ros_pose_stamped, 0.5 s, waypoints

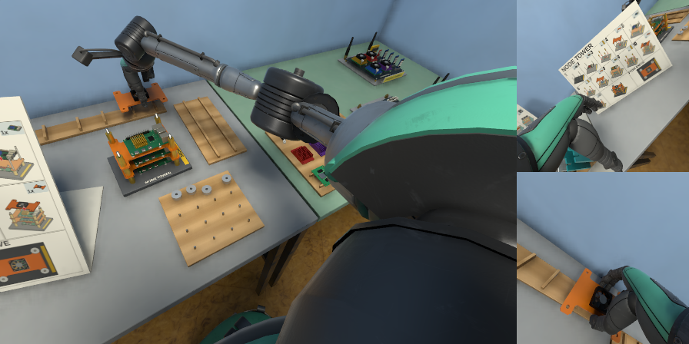R 727 -277 58, 3 -1 -100, 97 -24 3, 53, tips 15 13 124, 24 81 125, 7 81 125, -10 43 55, -22 41 51. L 383 372 213, 0 0 -100, -88 48 0, 96, tips 15 12 123, 21 -106 124, 4 -106 125, -13 -107 122, -28 -104 102. Base. Head -46 46. Camera 112 -58 482, 38 -50 -78, -71 -70 10
right_pose: {position: {x: 0.7269, y: -0.2765, z: 0.0575}, orientation: {x: 0.788, y: 0.616, z: 0.009, w: 0.014}}
right_gripper: {position: 0.0529}
right_thumb: {thumb_x: 0.0151, thumb_y: 0.0129, thumb_z: 0.1244}
right_index: {index_x: 0.0239, index_y: 0.0806, index_z: 0.1255}
right_middle: {middle_x: 0.0066, middle_y: 0.0809, middle_z: 0.1253}
right_ring: {ring_x: -0.0098, ring_y: 0.0433, ring_z: 0.0555}
right_little: {little_x: -0.0217, little_y: 0.0415, little_z: 0.0508}
left_pose: {position: {x: 0.3833, y: 0.3715, z: 0.2131}, orientation: {x: 0.512, y: -0.859, z: -0.001, w: 0.001}}
left_gripper: {position: 0.0960}
left_thumb: {thumb_x: 0.0151, thumb_y: 0.0120, thumb_z: 0.1231}
left_index: {index_x: 0.0211, index_y: -0.1057, index_z: 0.1242}
left_middle: {middle_x: 0.0040, middle_y: -0.1062, middle_z: 0.1253}
left_ring: {ring_x: -0.0125, ring_y: -0.1069, ring_z: 0.1215}
left_little: {little_x: -0.0281, little_y: -0.1044, little_z: 0.1022}
base: {forward: 0.0000, left: 0.0000, turn_left: 0.000}
head: {pan: -0.799, tilt: 0.804}

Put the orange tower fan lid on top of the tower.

right_pose: {position: {x: 0.5677, y: -0.2088, z: 0.1424}, orientation: {x: 0.771, y: 0.636, z: 0.008, w: 0.019}}
right_gripper: {position: 0.0379}
right_thumb: {thumb_x: 0.0152, thumb_y: 0.0222, thumb_z: 0.1235}
right_index: {index_x: 0.0235, index_y: 0.0755, index_z: 0.1253}
right_middle: {middle_x: 0.0065, middle_y: 0.0760, middle_z: 0.1245}
right_ring: {ring_x: -0.0100, ring_y: 0.0436, ring_z: 0.0553}
right_little: {little_x: -0.0213, little_y: 0.0415, little_z: 0.0507}
left_pose: {position: {x: 0.3829, y: 0.3716, z: 0.2134}, orientation: {x: 0.512, y: -0.859, z: -0.001, w: 0.001}}
